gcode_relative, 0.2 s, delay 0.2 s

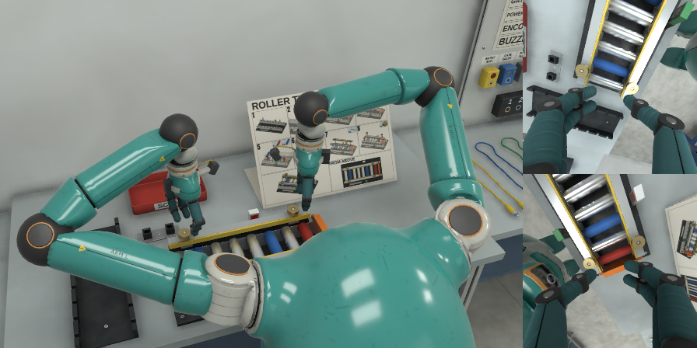R 325 -13 205, 0 -1 -100, 93 -36 1, 38, tips 0 -28 145, 12 28 146, -12 27 147. L 322 261 206, 2 0 -100, -95 -30 -2, 38, tips 0 28 146, 12 -27 147, -12 -27 146. Base. Camera -526 367 1003, 75 -24 -62, -30 -95 0

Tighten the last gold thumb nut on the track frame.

T1 G91 G1 X0.0 Y0.5 Z0.0
T2 G91 G1 X-0.2 Y0.6 Z-0.1 A0.0 B0.0 C0.0 S37.6
